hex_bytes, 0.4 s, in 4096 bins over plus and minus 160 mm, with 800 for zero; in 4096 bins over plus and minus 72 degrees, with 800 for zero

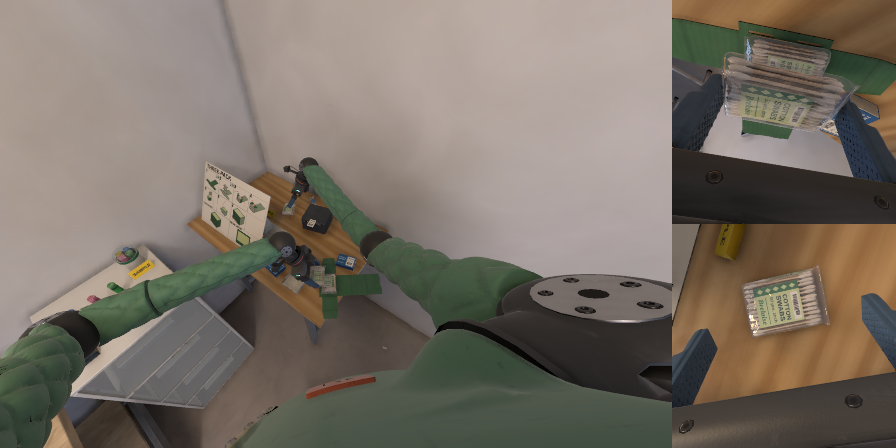R -218 759 850, -49 87 4, 8 0 100, 110. L -73 758 417, 46 89 0, 0 0 100, 83. Base. Camera 1699, 0 75 66, 100 0 0

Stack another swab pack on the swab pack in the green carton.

77A7FCA4C80B7FF7F50007307E8A247E17FD7D84A7800800800
